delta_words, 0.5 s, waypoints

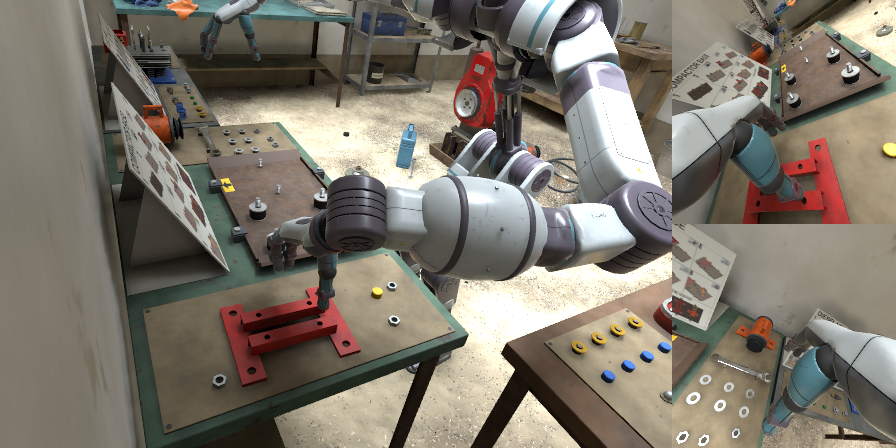R -271 350 1341, 0 100 0, -95 0 -31, 119, tips 21 -14 152, 30 130 154, 6 130 155. L 3 528 575, -1 100 1, 64 2 -77, 100, tips 21 2 153, 33 -118 155, 9 -118 154. Base. Camera 608, 7 57 82, 99 -12 0

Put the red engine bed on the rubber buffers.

R right 0 tipaway 0t500500500i500500500m500500500 L left 17 down 4 near 49 cw 15 close 1t500500500i500500500m500500500 B500500500
